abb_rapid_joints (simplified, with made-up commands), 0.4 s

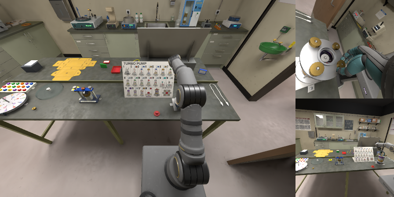R joints -2 40 -3 63 -25 106 135, 489 -89 198, -4 -3 -100, -73 -68 5, 23, tips 14 21 105, 21 56 105, 6 57 105. Torso joints 569. Base. Head 0 50. Camera 17 159 687, 64 0 -77, 0 -100 0
MoveAbsJ [-1.7,40.4,-3.2,62.6,-25.5,106.1,135.3], v10, fine, tool0;
g_MoveTo 23.1;
Set_thumb [13.8,20.6,104.6];
Set_index [20.6,56.1,105.3];
Set_middle [5.6,56.5,105.1];
Set_torso [569.1];
Set_base [0.0,0.0,0.0];
Set_head [0.1,50.0];

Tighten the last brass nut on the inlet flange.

MoveAbsJ [-3.5,26.4,-0.4,83.8,-37.2,86.1,117.2], v300, fine, tool0;
g_MoveTo 33.7;
Set_thumb [13.3,16.2,104.6];
Set_index [20.6,61.3,105.2];
Set_middle [5.7,61.1,105.1];
Set_base [-0.1,-0.2,0.0];
